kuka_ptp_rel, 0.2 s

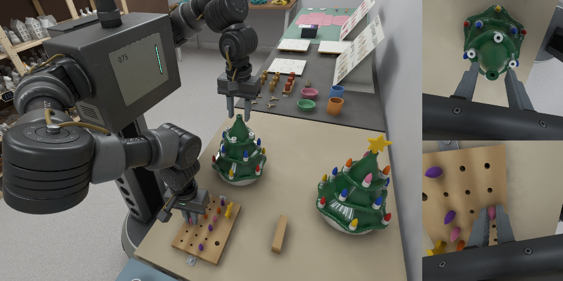R joints 100 32 -122 121 -62 -6 71, 432 -230 851, 0 0 -100, -97 -24 0, 12. L joints 123 5 -108 105 -67 27 -75, 458 32 1058, 0 0 -100, -100 -6 0, 40. Torso joints 719. Base. Camera 723 -514 1460, -44 64 -63, 86 51 -8

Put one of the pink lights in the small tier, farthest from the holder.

R: PTP_REL {A1 0.23, A2 0.06, A3 0.09, A4 0.22, A5 -0.13, A6 0.14, A7 0.17}
R: GRIP(9.3)
L: PTP_REL {A1 0.20, A2 0.02, A3 0.11, A4 0.00, A5 -0.08, A6 0.20, A7 0.00}
L: GRIP(39.5)
